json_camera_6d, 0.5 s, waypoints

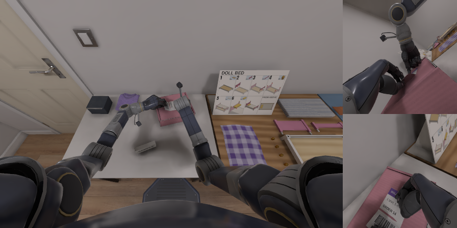R 47 -67 799, -48 5 87, 86 -14 48, 0, tips 21 44 80, 18 42 122, 6 44 74, -10 40 66, -22 39 60. L -48 -60 779, 69 0 72, -63 50 60, 0, tips 16 -42 123, 23 -54 125, 6 -54 124, -10 -43 56, -22 -42 51. Base. Head 0 56. Camera 1487, 0 -56 -83
{"right": {"position": [0.047, -0.067, 0.799], "rotation": [-0.147, -0.989, -0.023, 0.864, -0.139, 0.484], "gripper": 0.000, "thumb": [0.021, 0.044, 0.080], "index": [0.018, 0.042, 0.122], "middle": [0.006, 0.044, 0.074], "ring": [-0.010, 0.040, 0.066], "little": [-0.022, 0.039, 0.060]}, "left": {"position": [-0.048, -0.060, 0.779], "rotation": [0.357, 0.867, -0.347, -0.627, 0.498, 0.599], "gripper": 0.000, "thumb": [0.016, -0.042, 0.123], "index": [0.023, -0.054, 0.125], "middle": [0.006, -0.054, 0.124], "ring": [-0.010, -0.043, 0.056], "little": [-0.022, -0.042, 0.051]}, "base": [0.000, 0.000, 0.000], "head": [0.000, 0.978]}

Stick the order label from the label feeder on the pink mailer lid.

{"right": {"position": [0.026, -0.066, 0.790], "rotation": [-0.151, -0.989, -0.011, 0.864, -0.137, 0.485], "gripper": 0.000, "thumb": [0.021, 0.044, 0.081], "index": [0.016, 0.059, 0.127], "middle": [0.006, 0.043, 0.075], "ring": [-0.010, 0.040, 0.066], "little": [-0.022, 0.039, 0.060]}, "left": {"position": [-0.048, -0.060, 0.780], "rotation": [0.357, 0.867, -0.348, -0.628, 0.498, 0.598], "gripper": 0.000, "thumb": [0.017, -0.047, 0.121], "index": [0.022, -0.051, 0.124], "middle": [0.006, -0.053, 0.123], "ring": [-0.010, -0.043, 0.056], "little": [-0.021, -0.041, 0.052]}, "base": [0.000, 0.000, 0.000], "head": [0.000, 0.978]}
